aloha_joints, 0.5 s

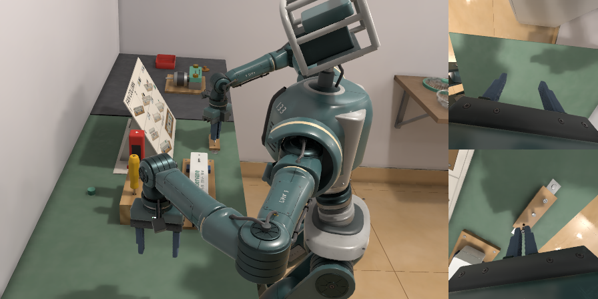R joints 104 75 -122 112 -94 70 -120, 388 -370 53, 1 0 -100, -39 -92 -1, 8. L joints 90 89 -90 127 -89 91 -42, 320 370 139, -2 0 -100, 98 17 -2, 66. Torso joints 372. Base. Camera 23 1139 862, 19 -85 -49, -96 -25 8
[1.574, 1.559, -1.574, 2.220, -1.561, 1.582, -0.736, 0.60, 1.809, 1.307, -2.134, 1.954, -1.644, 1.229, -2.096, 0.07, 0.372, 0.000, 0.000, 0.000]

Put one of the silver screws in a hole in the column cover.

[1.570, 1.559, -1.579, 2.220, -1.566, 1.575, -0.736, 0.60, 1.863, 1.170, -2.056, 2.148, -1.599, 1.323, -1.784, 0.00, 0.374, 0.000, 0.000, 0.000]
